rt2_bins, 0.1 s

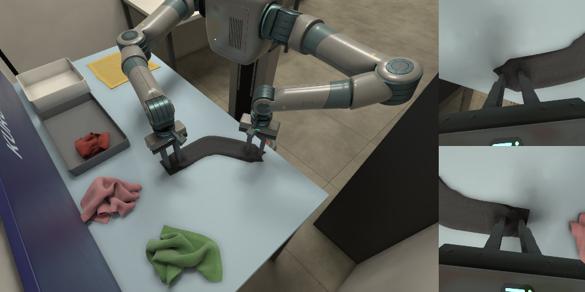R 648 154 17, 0 0 -100, 97 -23 0, 33. L 419 362 17, 0 -1 -100, 33 -95 1, 33. Base. Camera 944 610 765, -48 -39 -79, -63 78 0

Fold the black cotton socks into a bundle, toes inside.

0 130 127 128 128 128 128 171 128 129 128 128 128 128 171 128 128 128
